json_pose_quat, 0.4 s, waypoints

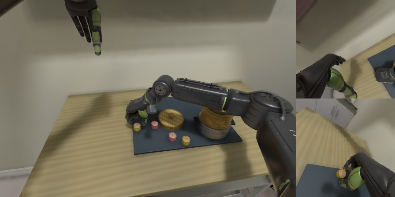R 537 -90 54, -1 0 -100, 50 87 -1, 24, tips 15 20 124, 15 74 125, 6 43 74, -10 40 66, -21 39 59. L 566 5 388, 0 0 -100, -100 0 0, 96, tips 15 12 123, 21 -106 124, 4 -106 125, -13 -107 122, -28 -104 102. Base. Camera 107 -24 517, 77 -21 -61, -26 -96 0
{"right": {"position": [0.537, -0.090, 0.054], "rotation": [0.004, -0.257, -0.966, 0.003], "gripper": 0.024, "thumb": [0.015, 0.020, 0.124], "index": [0.015, 0.074, 0.125], "middle": [0.006, 0.043, 0.074], "ring": [-0.010, 0.040, 0.066], "little": [-0.021, 0.039, 0.059]}, "left": {"position": [0.566, 0.005, 0.388], "rotation": [0.000, -0.707, 0.707, 0.001], "gripper": 0.096, "thumb": [0.015, 0.012, 0.123], "index": [0.021, -0.106, 0.124], "middle": [0.004, -0.106, 0.125], "ring": [-0.013, -0.107, 0.122], "little": [-0.028, -0.104, 0.102]}, "base": [0.000, 0.000, 0.000]}

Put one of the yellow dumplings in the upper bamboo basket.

{"right": {"position": [0.537, -0.090, 0.040], "rotation": [0.003, -0.256, -0.967, 0.003], "gripper": 0.015, "thumb": [0.015, 0.026, 0.125], "index": [0.015, 0.066, 0.125], "middle": [0.006, 0.044, 0.073], "ring": [-0.010, 0.041, 0.064], "little": [-0.021, 0.038, 0.059]}}
